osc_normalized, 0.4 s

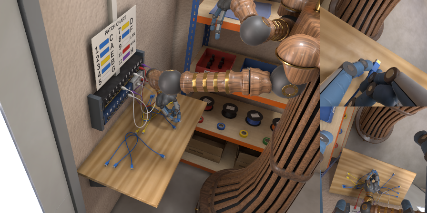R 356 -166 592, -20 15 -97, 43 90 5, 195, tips 0 -110 179, 109 0 179, 0 109 179, -109 0 179. L 531 18 86, -61 19 -77, -73 22 64, 0, tips 0 -21 148, 14 -1 182, 0 24 105, -14 -1 182. Base. Camera 266 1226 1254, 22 -72 -66, -94 -34 5

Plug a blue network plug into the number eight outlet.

[-0.001, 0.003, 0.000, 0.000, 0.000, 0.000, -1.00, 0.000, 0.000, 0.000, 0.000, 0.000, 0.000, 0.000, 0.000, 0.000, 0.000, 0.000, 0.000, -0.140, 0.049, 0.240, -0.023, -0.035, 0.308, 1.00, 0.000, 0.000, 0.000, 0.000, 0.000, 0.000, 0.000, 0.000, 0.000, 0.000, 0.000, 0.000, 0.000, 0.000, 0.000]
